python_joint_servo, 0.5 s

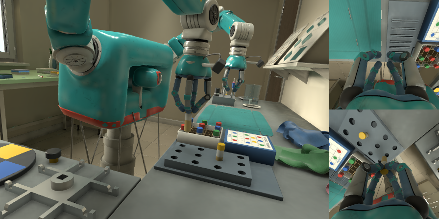R joints 123 65 -102 127 115 -71 -111, 353 -181 149, 1 -1 -100, -99 -14 0, 12, tips 0 -11 122, 12 0 122, 0 15 123, -14 0 123. L joints 135 63 -117 116 -53 68 24, 395 192 177, -2 -1 -100, 81 -59 -1, 21, tips 0 17 123, 17 0 123, 0 -17 123, -17 0 123. Torso joints 339. Base. Camera 508 -655 250, -42 88 -22, 89 44 8
right.servo_j([2.148, 1.140, -1.773, 2.213, 2.009, -1.233, -1.939])
right.gripper.move(0.012)
right.move_thumb(0.000, -0.011, 0.122)
right.move_index(0.012, 0.000, 0.122)
right.move_middle(0.000, 0.015, 0.123)
right.move_ring(-0.014, 0.000, 0.123)
left.servo_j([2.359, 1.091, -2.041, 2.016, -0.930, 1.178, 0.423])
left.gripper.move(0.021)
left.move_thumb(0.000, 0.017, 0.123)
left.move_index(0.017, 0.000, 0.123)
left.move_middle(0.000, -0.017, 0.123)
left.move_ring(-0.017, 0.000, 0.123)
torso.move(0.339)
base.move(0.000, 0.000, 0.000)

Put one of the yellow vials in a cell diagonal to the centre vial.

right.servo_j([2.154, 0.746, -1.724, 1.916, 2.067, -1.200, -1.848])
right.gripper.move(0.000)
right.move_thumb(0.000, 0.001, 0.116)
right.move_index(-0.006, 0.000, 0.111)
right.move_middle(0.000, -0.004, 0.112)
right.move_ring(0.006, 0.000, 0.111)
left.move_index(0.018, 0.000, 0.123)
